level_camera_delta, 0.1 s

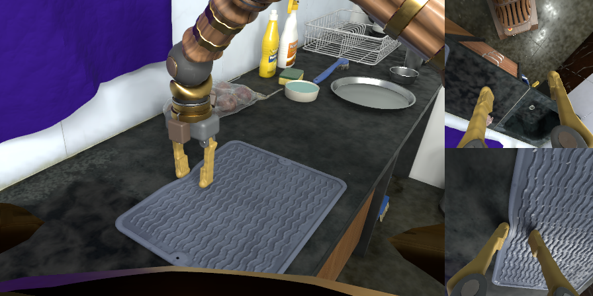R -34 416 594, 4 100 -3, 81 -5 -58, 39. L 0 150 -19, 0 100 0, 24 0 -97, 100. Camera 435, 2 52 86, 100 -4 0

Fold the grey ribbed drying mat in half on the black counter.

R494503505501500501490 L499500501
